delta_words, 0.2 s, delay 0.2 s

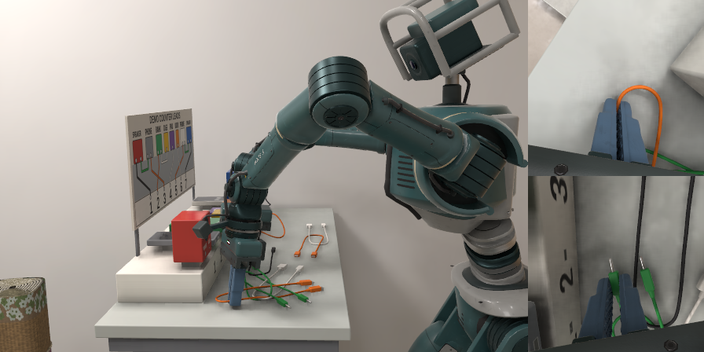R -62 361 1230, -14 99 10, 98 12 15, 9. L -66 374 1005, -15 99 -4, -32 -1 95, 3. Base. Camera 392, 0 14 99, 100 3 0

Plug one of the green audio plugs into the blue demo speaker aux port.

R right 55 up 52 away 49 tipaway 1 ccw 6 tipright 1 close 9 L right 0 close 3 B500500500
